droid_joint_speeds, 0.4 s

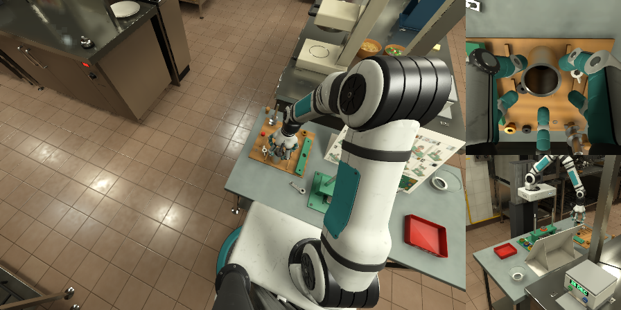R joints -23 35 114 0 31 -13, 501 189 116, 0 0 -100, 80 59 0, 72, tips 0 -44 147, 42 -14 146, 26 35 147, -26 35 147, -42 -14 146. Torso joints 722. Base. Camera 1 215 889, 43 19 -88, 41 -91 0

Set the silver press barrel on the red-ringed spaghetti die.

[0.01, 0.22, -0.05, 0.00, -0.17, -0.01, 0.54, 0.000, 0.000, 0.000, 0.000, 0.000, 0.000, 0.000, 0.000, 0.000, 0.000, 0.000, 0.000, 0.000, 0.000, 0.000, 0.000, 0.000, 0.000, 0.000]
